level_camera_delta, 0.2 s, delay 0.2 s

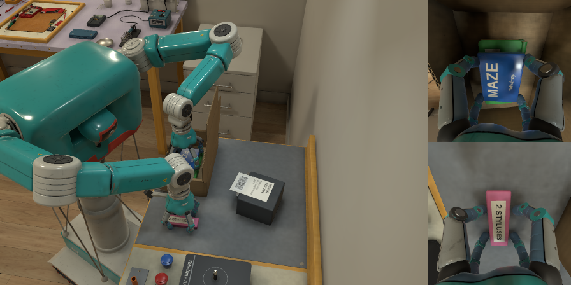R -91 919 658, 0 100 0, 81 0 59, 60, tips 0 -37 123, 36 0 123, 0 36 123, -36 0 123. L -85 893 890, 9 100 -1, 81 -7 58, 92, tips 0 55 124, 49 0 124, 0 -51 124, -54 0 124. Base. Camera 1735, 0 68 73, 100 0 0

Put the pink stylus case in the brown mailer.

R500505500500500500501t500502500i499500500m500499500r501500500 L500505500500500501485t500485500i480501497m497520498r523501498 B500500500
